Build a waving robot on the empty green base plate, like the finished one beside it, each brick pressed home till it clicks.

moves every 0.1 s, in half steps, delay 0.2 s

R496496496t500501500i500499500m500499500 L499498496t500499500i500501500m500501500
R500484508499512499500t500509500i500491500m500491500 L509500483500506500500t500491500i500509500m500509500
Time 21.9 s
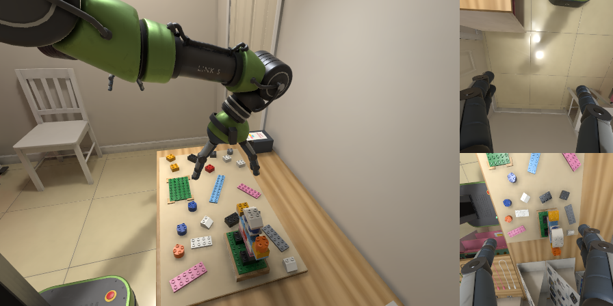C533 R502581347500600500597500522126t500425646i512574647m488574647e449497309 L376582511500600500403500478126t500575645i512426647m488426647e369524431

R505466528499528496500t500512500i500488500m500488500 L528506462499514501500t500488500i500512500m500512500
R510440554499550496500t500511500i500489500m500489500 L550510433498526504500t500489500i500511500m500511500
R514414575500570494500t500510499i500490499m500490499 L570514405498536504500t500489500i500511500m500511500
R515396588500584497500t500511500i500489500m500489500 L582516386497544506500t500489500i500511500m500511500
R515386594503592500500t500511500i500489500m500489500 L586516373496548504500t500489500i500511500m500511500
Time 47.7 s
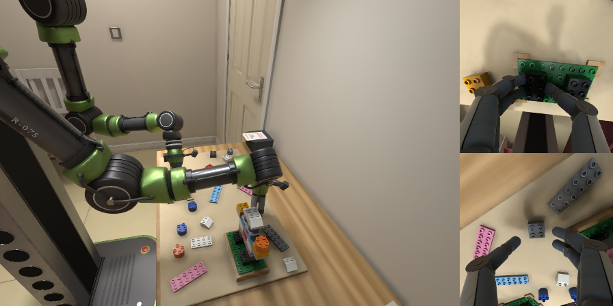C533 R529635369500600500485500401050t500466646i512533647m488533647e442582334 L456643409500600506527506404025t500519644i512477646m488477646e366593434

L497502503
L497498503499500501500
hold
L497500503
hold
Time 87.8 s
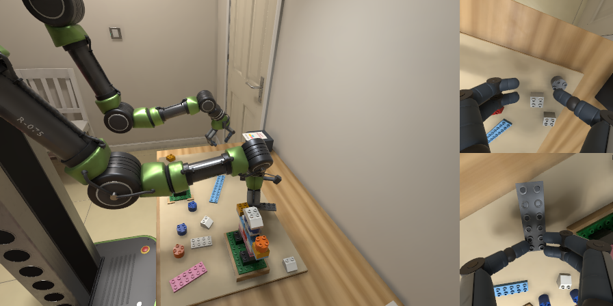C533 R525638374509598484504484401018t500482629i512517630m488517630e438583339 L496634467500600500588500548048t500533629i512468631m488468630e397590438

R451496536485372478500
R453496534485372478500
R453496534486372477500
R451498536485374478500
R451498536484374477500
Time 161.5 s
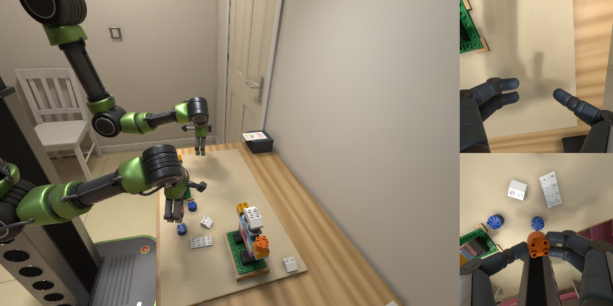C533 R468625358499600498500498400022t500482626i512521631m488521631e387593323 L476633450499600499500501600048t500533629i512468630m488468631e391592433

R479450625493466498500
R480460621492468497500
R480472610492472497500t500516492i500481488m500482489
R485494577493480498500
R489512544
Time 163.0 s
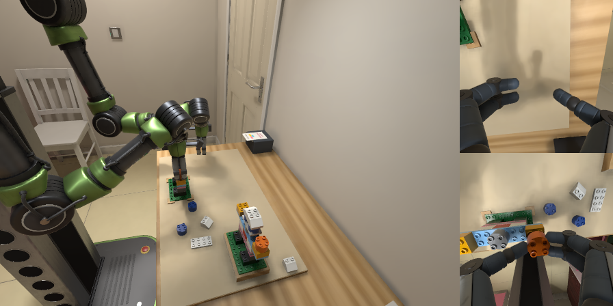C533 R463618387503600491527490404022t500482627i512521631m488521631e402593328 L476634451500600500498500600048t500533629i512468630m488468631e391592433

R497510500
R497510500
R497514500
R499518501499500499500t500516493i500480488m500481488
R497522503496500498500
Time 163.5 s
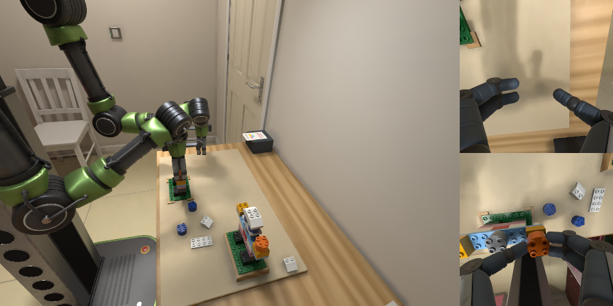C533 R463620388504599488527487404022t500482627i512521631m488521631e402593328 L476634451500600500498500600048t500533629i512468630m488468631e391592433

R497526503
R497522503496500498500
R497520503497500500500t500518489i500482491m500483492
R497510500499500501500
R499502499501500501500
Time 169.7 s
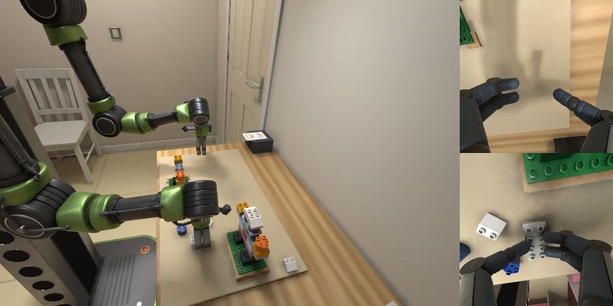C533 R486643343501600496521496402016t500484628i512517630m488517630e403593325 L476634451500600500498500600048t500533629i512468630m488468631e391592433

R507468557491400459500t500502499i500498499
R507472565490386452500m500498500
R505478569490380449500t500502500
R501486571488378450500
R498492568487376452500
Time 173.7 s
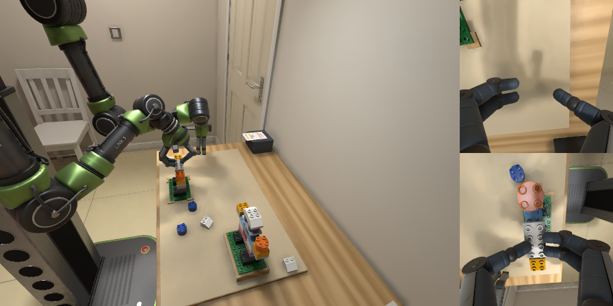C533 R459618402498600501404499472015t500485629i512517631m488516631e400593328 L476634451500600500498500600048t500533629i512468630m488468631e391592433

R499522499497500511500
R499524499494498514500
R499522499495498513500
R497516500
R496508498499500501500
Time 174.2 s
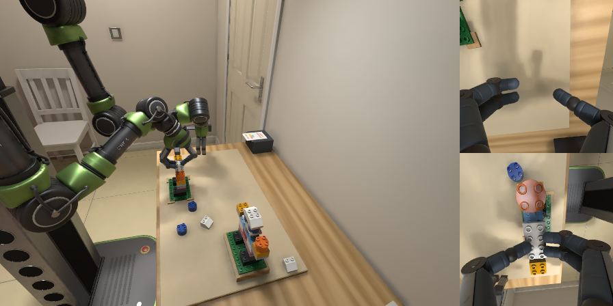C533 R459621402493600500404494472015t500485627i512517631m488517630e402593330 L476634451500600500498500600048t500533629i512468630m488468631e391592433

R494500497502500496500t500501502i500496499
R494498497502500493500
hold
R496500498
R496500498500500500500
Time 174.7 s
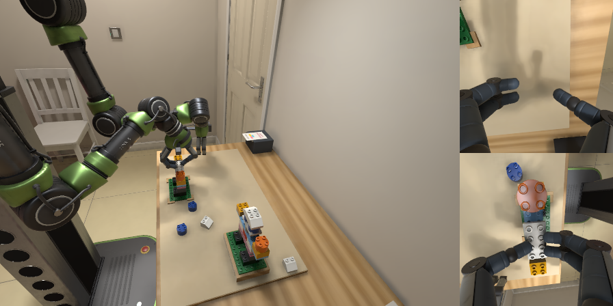C533 R459620402494600500404494472015t500485628i512517631m488517631e401593329 L476634451500600500498500600048t500533629i512468630m488468631e391592433

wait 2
R497500500t500502499i500499499
R499498499500500500500t500501500i500499500m500499500
R499496499t500499500i500501500m500501500
R499490499t500498500i500503500m500503500
R497472500t500496500i500504500m500504500
R500454494500504500500t500492500i500508500m500508500
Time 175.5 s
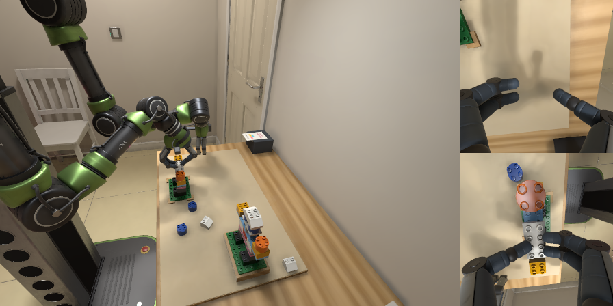C533 R459620402495600500404495472015t500484629i512517631m488516631e401593329 L476634451500600500498500600048t500533629i512468630m488468631e391592433

R504448460499522499500t500485501i500514500m500514501
R509458420497544497500t500487501m500512500
R511486387497566497500i500508500
R514514370497582500500t500496500
R517542370497592500500
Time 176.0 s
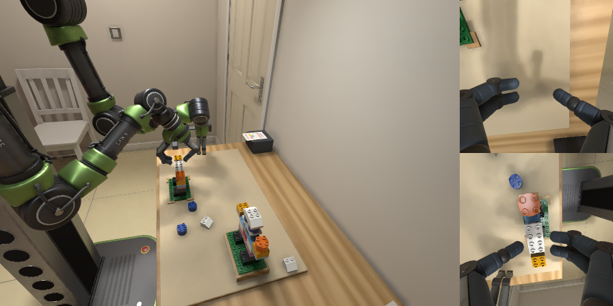C533 R460613398495600500402495480041t500471630i512529631m488529631e401593329 L476634451500600500498500600048t500533629i512468630m488468631e391592433

R519562375496596501500
R521578383496598501500
R524586389494600500500
R525592393494600497500
R526594397494598494500
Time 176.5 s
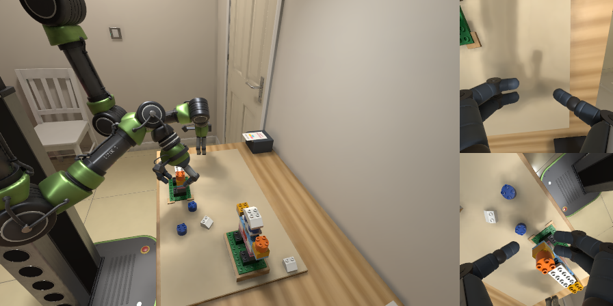C533 R463620374495600502408495538048t500467630i512532631m488532631e394593321 L476634451500600500498500600048t500533629i512468630m488468631e391592433

R522582413495584491500
R516564432495564491500
R509538458494540494500
R503520477
hold
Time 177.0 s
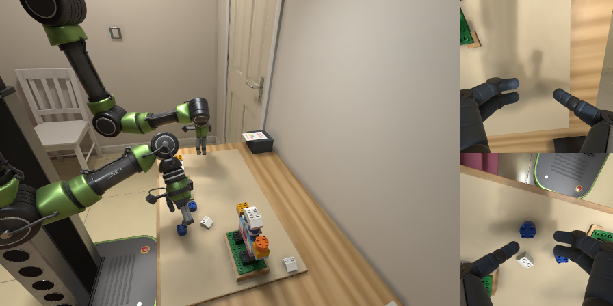C533 R468638355499600501449499586048t500467630i512532631m488532631e390593319 L476634451500600500498500600048t500533629i512468630m488468631e391592433

hold
hold
hold
R500522500t500505500i500495500m500495500
R501542501
R500550500t500505500m500495500
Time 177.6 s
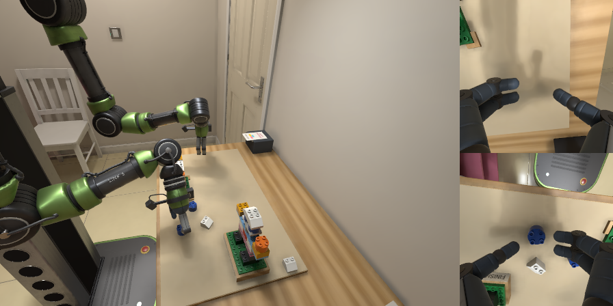C533 R469640353500600500454500589048t500467630i512532631m488532631e390593319 L476634451500600500498500600048t500533629i512468630m488468631e391592433

R500540500t500505500i500494500m500495500
R499524499t500505500i500494500m500495500
Rt500505500m500495500
R497504500t500505500i500494500m500495500
Rt500505500i500494500m500495500
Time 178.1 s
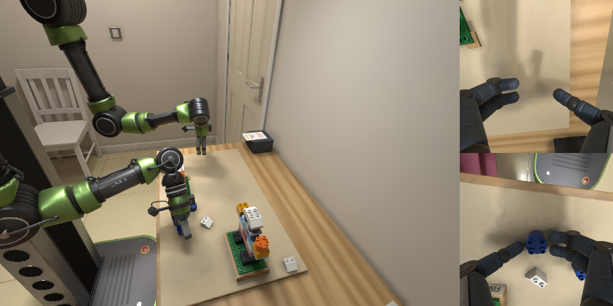C533 R469647353500600500454500589032t500475630i512524631m488524631e390593319 L476634451500600500498500600048t500533629i512468630m488468631e391592433

Rt500503500i500494500m500495500
Rt500501500i500499500m500499500
R499498499t500509495i500493496m500494497
R499492499t500517489i500487493m500489494
R499474499t500523484i500482490m500484491
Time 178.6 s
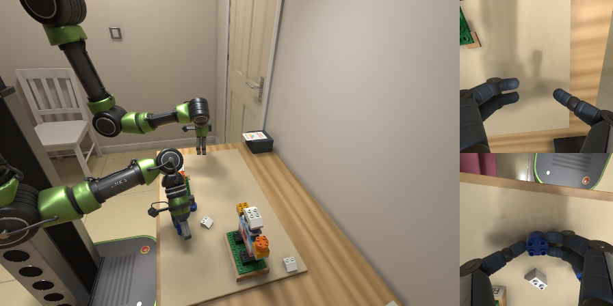C533 R469648353500600500454500589025t500478630i512520631m488520631e390593319 L476634451500600500498500600048t500533629i512468630m488468631e391592433

R497452503500498500500t500521486
R491426520501480501500t500519488i500481489m500483490
R484406538503458503500t500517491m500482490
R476398559504434504500
R470396570504420504500
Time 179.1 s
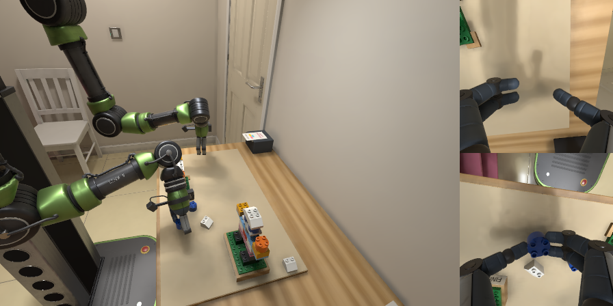C533 R468638355499600500447499585021t500482626i512521632m488520631e390593319 L476634451500600500498500600048t500533629i512468630m488468631e391592433

R468402583503410503500
R470406590503404503500
R472416598503402503500
R476426606503402500500
R480442616503406503500
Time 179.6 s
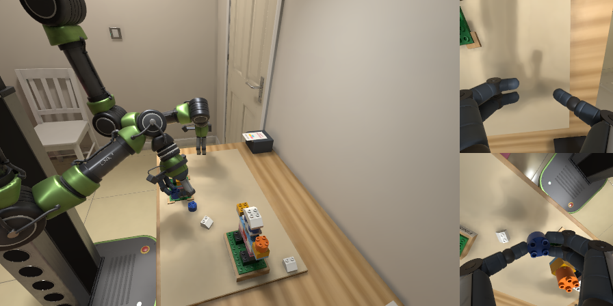C533 R463619371496600501409496541022t500482626i512521632m488520631e393593319 L476634451500600500498500600048t500533629i512468630m488468631e391592433

R486460621503410503500
R490484620501420507500
R496502609500432508500t500517492i500480488m500482489
R498518576501454507500
R498528544
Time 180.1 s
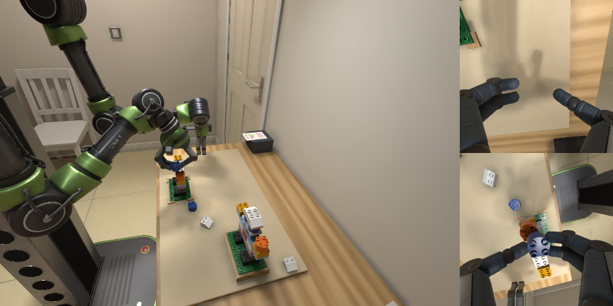C533 R461612393494600498401493485022t500482627i512521632m488520631e401593329 L476634451500600500498500600048t500533629i512468630m488468631e391592433

R497524517
R497514503
hold
hold
hold
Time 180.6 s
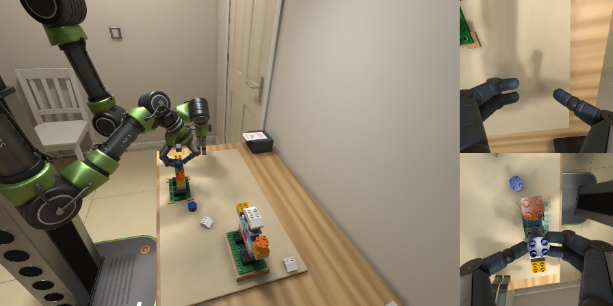C533 R460616399492600498404492474022t500481627i512520632m488520631e402593331 L476634451500600500498500600048t500533629i512468630m488468631e391592433

hold
R500502500497498506500
R500504500493498510500
R501506501t500516493i500480487
R501508501
R500510500
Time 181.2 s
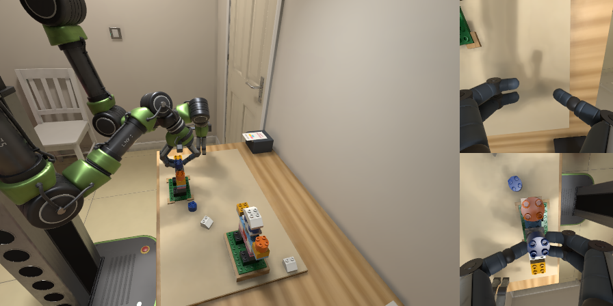C533 R461617399489599496404488473022t500481627i512520632m488520631e403593331 L476634451500600500498500600048t500533629i512468630m488468631e391592433

R499510499
R499514499499500501500
R497518500
R499522501498500504500
R499526501 L500500500
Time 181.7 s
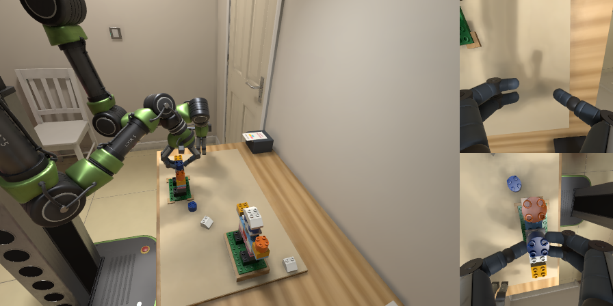C533 R461619399487599494405486473022t500481628i512520631m488520631e404593332 L476634451500600500498500600048t500533629i512468630m488468631e391592433

R499522501498500504500
Rt500519488i500481490m500483491
R497510500499500501500
R496502498500500500500
R496500498
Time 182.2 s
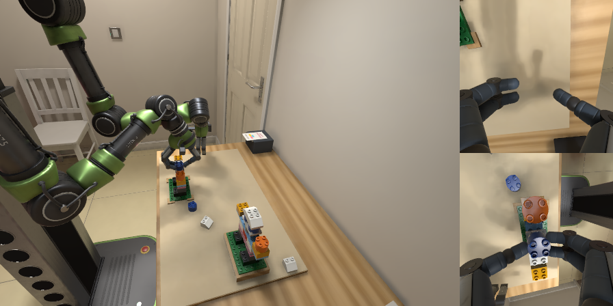C533 R461620399485599494405484473022t500483625i512522631m488521630e404593333 L476634451500600500498500600048t500533629i512468630m488468631e391592433

hold
R496500498
hold
hold
R499500499t500509496i500489496m500490496
R500498500t500499500i500499500m500499500
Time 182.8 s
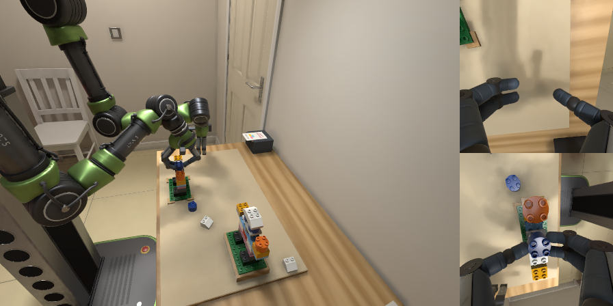C533 R461620399485599494405484473022t500483625i512522631m488521630e404593333 L476634451500600500498500600048t500533629i512468630m488468631e391592433

Rt500499500i500501500m500501500
R497492500t500498500i500503500m500503500
R497474500500500500500t500497500i500504500m500504500
R499454493t500492501i500508499m500508500
R505450462503496494500t500487502i500509499m500509500
R512462428504492490500t500490503i500506500m500506500
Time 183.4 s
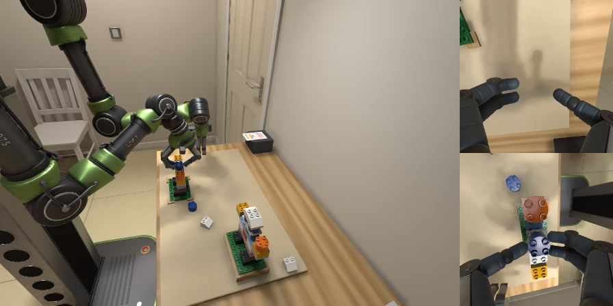C533 R461618399485599494405484473029t500479626i512525632m488525631e405593334 L476634451500600500498500600048t500533629i512468630m488468631e391592433

R518496400507490487500i500503500
R522532393507490487500
R529568406509494489500
R534592429512500489500
R539608454517506492500
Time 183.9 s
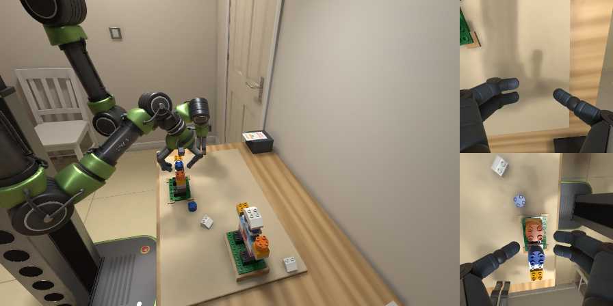C533 R464615385491600497406491468047t500468629i512532631m488532631e396593323 L476634451500600500498500600048t500533629i512468630m488468631e391592433

R542614474521510493500
R537600487521512496500
R528580495520510498500
R517550498513508499500
R508526500507504499500
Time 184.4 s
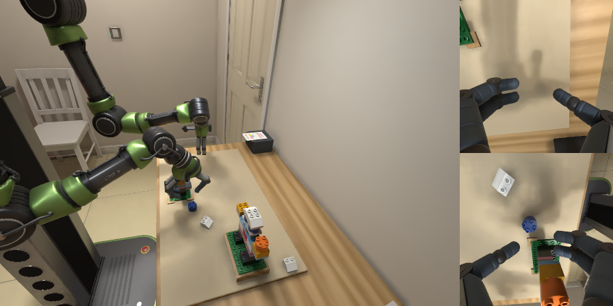C533 R471633377495600507404498471048t500467629i512533631m488532631e388592318 L476634451500600500498500600048t500533629i512468630m488468631e391592433

hold
hold
hold
hold
R499522499t500505500i500495499m500495499
